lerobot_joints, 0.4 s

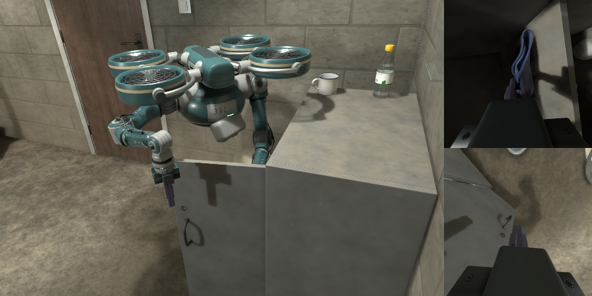R joints 81 56 -74 89 85 -98 32, 374 -290 767, 0 0 -100, 0 -100 0, 0. L joints 14 2 -39 68 -50 -64 -2, 441 173 569, 74 44 -52, -45 -26 -86, 8. Torso joints 365. Camera 1237 -397 1435, -82 29 -49, 36 93 -7
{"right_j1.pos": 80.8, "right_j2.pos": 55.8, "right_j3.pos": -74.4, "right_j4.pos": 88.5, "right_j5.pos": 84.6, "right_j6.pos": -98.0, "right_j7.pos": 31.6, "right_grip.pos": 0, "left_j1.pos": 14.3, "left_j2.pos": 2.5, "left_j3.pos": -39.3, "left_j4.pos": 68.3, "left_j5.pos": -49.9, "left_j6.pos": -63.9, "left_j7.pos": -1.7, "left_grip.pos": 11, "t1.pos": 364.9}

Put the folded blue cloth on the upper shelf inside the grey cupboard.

{"right_j1.pos": 80.8, "right_j2.pos": 55.8, "right_j3.pos": -74.4, "right_j4.pos": 88.5, "right_j5.pos": 84.7, "right_j6.pos": -97.9, "right_j7.pos": 31.6, "right_grip.pos": 0, "left_j1.pos": 13.6, "left_j2.pos": -0.5, "left_j3.pos": -41.5, "left_j4.pos": 61.7, "left_j5.pos": -54.2, "left_j6.pos": -63.1, "left_j7.pos": 4.9, "left_grip.pos": 6, "t1.pos": 364.9}
